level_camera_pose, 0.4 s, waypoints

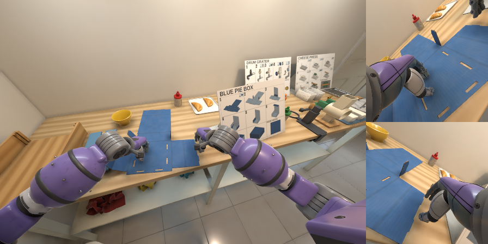R 77 469 372, -10 99 11, -15 -12 98, 47, tips 15 16 124, 21 77 125, 4 78 125, -13 78 122. L -184 491 329, 0 100 -2, -12 -2 -99, 33, tips 16 -26 124, 20 -74 124, 4 -73 125, -13 -73 121. Base. Camera 508, 0 66 75, 100 0 0
R519617343490599511485488598047t500500500i500500500m500500500r500500500 L454623332500600498488498401033t500500500i500500500m500500500r500500500 B500500500

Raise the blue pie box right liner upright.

L454627331499600495488495401045t499509501i500498501m500496501r500497501
